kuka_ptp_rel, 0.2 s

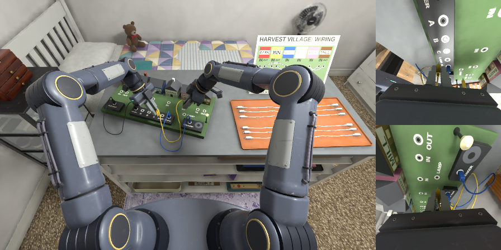R joints -2 57 17 69 -4 52 -74, 585 10 100, 2 52 -86, -100 3 0, 11. L joints 9 55 12 62 -3 79 -119, 548 152 94, -27 -44 -86, 85 -53 0, 11. Torso joints 539. Base. Head 0 54. Camera 37 0 696, 58 0 -81, 0 -100 0

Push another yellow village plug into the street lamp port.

R: PTP_REL {A1 0.72, A2 2.02, A3 -0.12, A4 0.20, A5 -0.34, A6 -2.03, A7 -0.93}
R: GRIP(0.0)
L: PTP_REL {A1 -1.22, A2 2.91, A3 0.08, A4 -4.24, A5 -0.15, A6 1.22, A7 0.78}
L: GRIP(0.0)
